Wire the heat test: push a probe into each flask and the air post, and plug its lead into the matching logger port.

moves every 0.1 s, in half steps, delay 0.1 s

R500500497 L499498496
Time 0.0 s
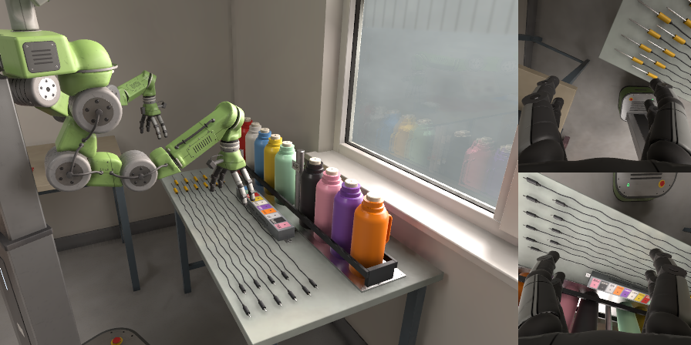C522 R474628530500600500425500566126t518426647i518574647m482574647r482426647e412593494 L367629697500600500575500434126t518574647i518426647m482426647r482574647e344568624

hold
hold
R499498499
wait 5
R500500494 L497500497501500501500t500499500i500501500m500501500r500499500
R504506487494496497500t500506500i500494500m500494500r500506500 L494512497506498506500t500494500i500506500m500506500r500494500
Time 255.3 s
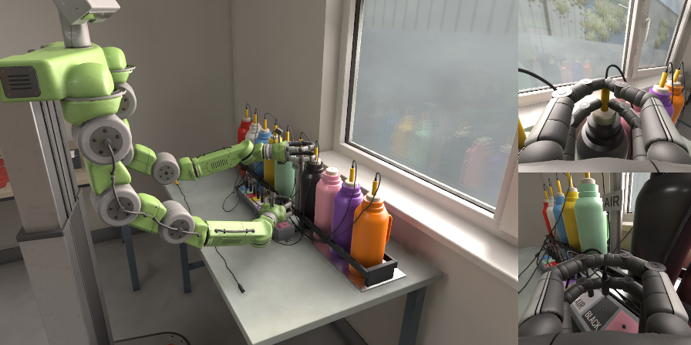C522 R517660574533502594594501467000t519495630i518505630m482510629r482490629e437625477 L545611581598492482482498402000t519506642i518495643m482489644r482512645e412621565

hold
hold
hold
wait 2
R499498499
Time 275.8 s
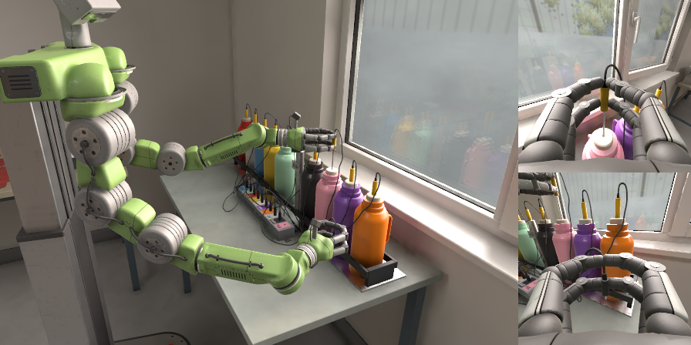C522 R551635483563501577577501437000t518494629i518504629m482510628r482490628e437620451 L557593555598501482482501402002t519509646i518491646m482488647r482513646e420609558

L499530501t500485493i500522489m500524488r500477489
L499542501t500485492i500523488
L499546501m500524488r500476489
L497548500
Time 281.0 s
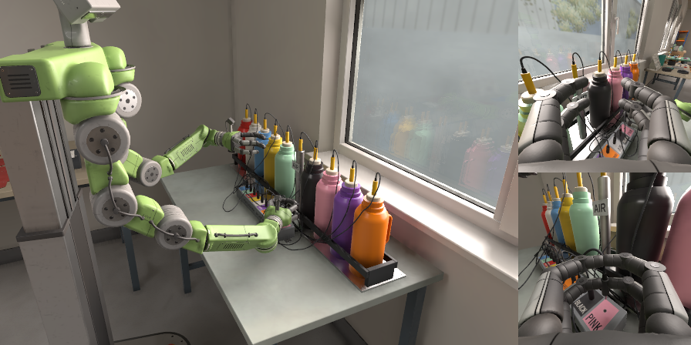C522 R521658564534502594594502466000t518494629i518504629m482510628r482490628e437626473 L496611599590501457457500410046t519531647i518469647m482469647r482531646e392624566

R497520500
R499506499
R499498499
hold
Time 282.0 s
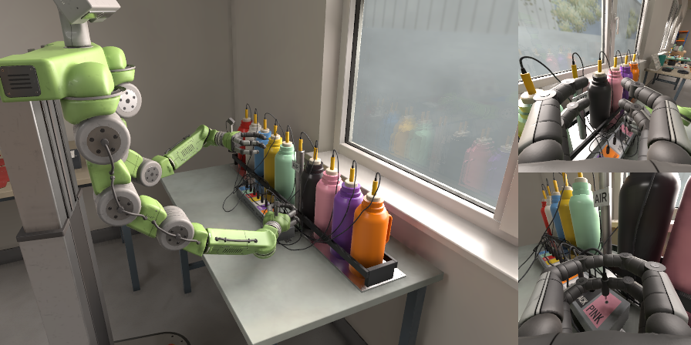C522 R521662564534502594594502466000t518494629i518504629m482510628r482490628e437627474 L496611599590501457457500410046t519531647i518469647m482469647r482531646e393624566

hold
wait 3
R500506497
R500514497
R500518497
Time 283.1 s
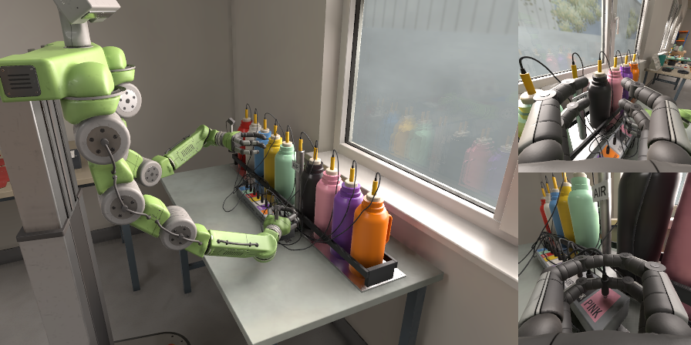C522 R521665564534501594594502466000t518494629i518504629m482510629r482490629e439627475 L496611599590501457457500410046t519531647i518469647m482469647r482531646e393624566

hold
R496512496
R494524494
R494528494
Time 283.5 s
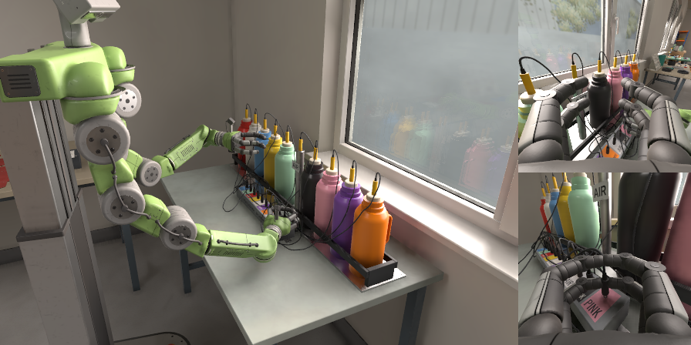C522 R521666564534501594594501466000t518494629i518504629m482510629r482490629e440627475 L496611599590501457457500410046t519531647i518469647m482469647r482531646e392624566

R492532494
R492526494r500530476
Rm500471476
hold
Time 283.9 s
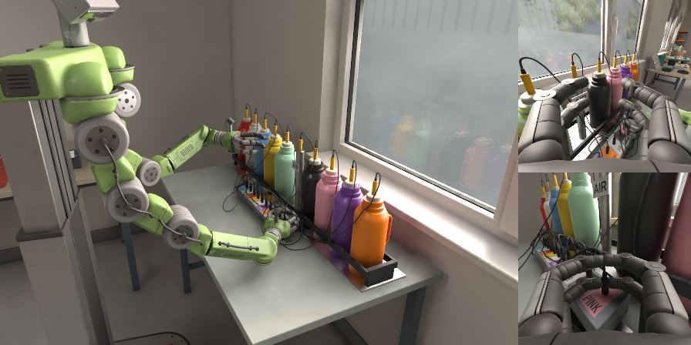C522 R521668564534500594594501466000t518494629i518504629m482510629r482490629e441627476 L496611599590501457457500410046t519531647i518469647m482469647r482531646e393624566

hold
R494514494
R496506496500500503500
R497502497
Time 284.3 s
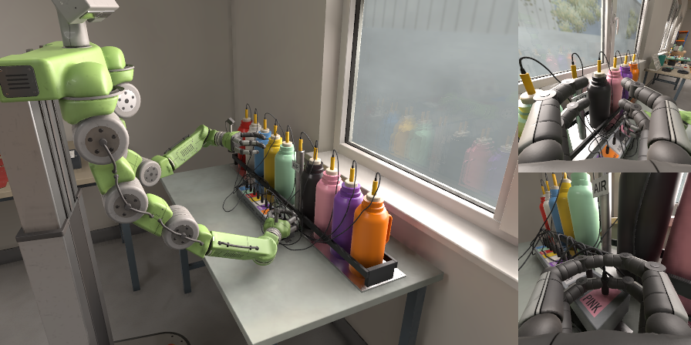C522 R521668564534501594594501466000t518494629i518504629m482510629r482490629e441627476 L496611599590501457457500410046t519531647i518469647m482469647r482531646e393624566

R497498497
R497498497
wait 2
Rt501517486i500474477m500474480r500526480
Rt501502495i500492491m500490492r500510492
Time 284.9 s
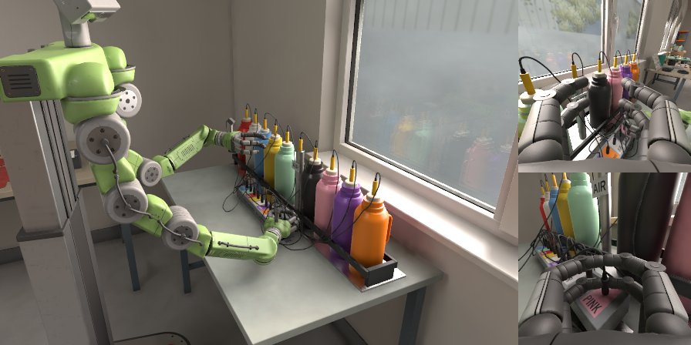C522 R521668564534501594594502466000t518494629i518504629m482510629r482490629e440627475 L496611599590501457457500410046t519531647i518469647m482469647r482531646e392624566

Rt500484501i500517500m500512500r500488500
Rt500476502i500527501m500521502r500480502
Rt500474503i500529502m500523502r500477502
Rt500487502i500517502m500515502r500486502
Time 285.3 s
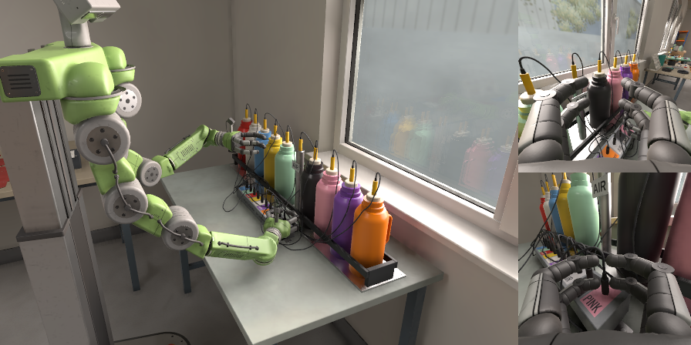C522 R521668564534501594594502466019t518481630i518515629m482518629r482482629e440627475 L496611599590501457457500410046t519531647i518469647m482469647r482531646e392624566

Rt500497500i500506500m500505500r500495500
hold
Ri500499500m500499500
Rt500501499
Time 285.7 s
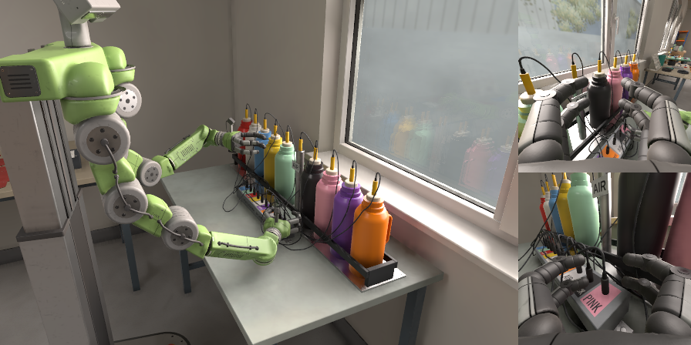C522 R521668564534501594594502466048t518468631i518532631m482532630r482469631e440627475 L496611599590501457457500410046t519531647i518469647m482469647r482531646e392624566

R496492490
R491484476
R485474459
R484464443
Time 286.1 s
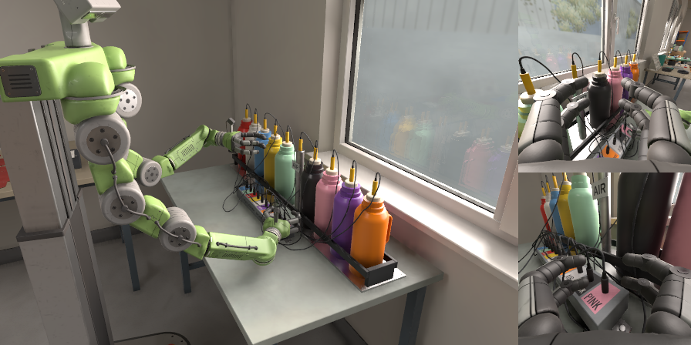C522 R520667562534501594594502466046t518469631i518531631m482531630r482469630e438628473 L496611599590501457457500410046t519531647i518469647m482469647r482531646e392624566

R489456430
R494454422
R499452418501500499500
R500450417
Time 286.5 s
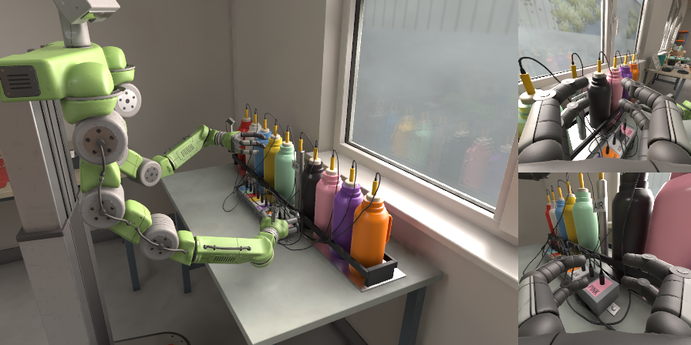C522 R518658548534501594594502466046t518469631i518531631m482531630r482469630e428629466 L496611599590501457457500410046t519531647i518469647m482469647r482531646e392624566

R500450417501500496500
R500450417
R498456426
R498466443501500499500
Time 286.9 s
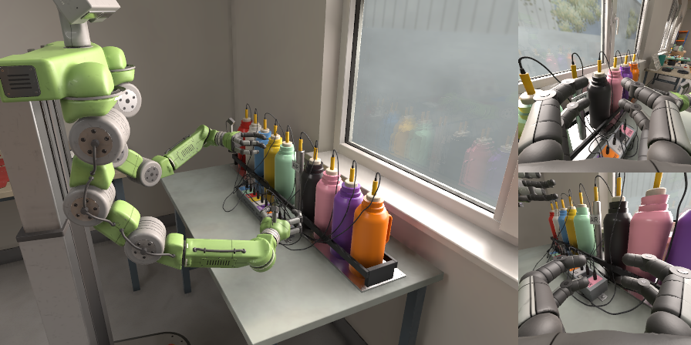C522 R518648530534501594594500466046t518469631i518531631m482531630r482469630e422628460 L496611599590501457457500410046t519531647i518469647m482469647r482531646e393624566

R499478465
hold
R500498497
hold
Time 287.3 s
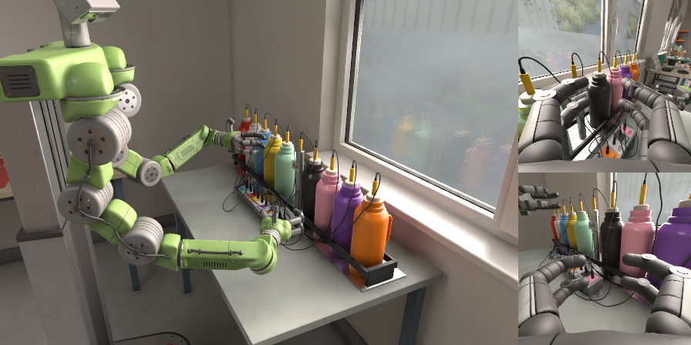C522 R518643521534500594594500466046t518469631i518531631m482531630r482469630e421627459 L496611599590501457457500410046t519531647i518469647m482469647r482531646e393624566

hold
hold
hold
hold
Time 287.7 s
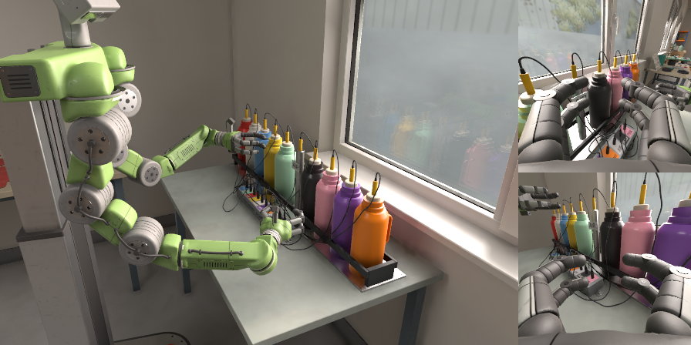C522 R518643521534500594594500466046t518469631i518531631m482531630r482469630e421627459 L496611599590501457457500410046t519531647i518469647m482469647r482531646e393624566

hold
hold
hold
hold
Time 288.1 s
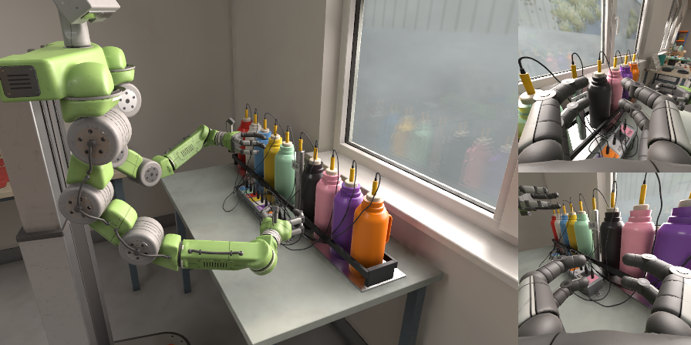C522 R518643521534500594594500466046t518469631i518531631m482531630r482469630e421627459 L496611599590501457457500410046t519531647i518469647m482469647r482531646e393624566

done
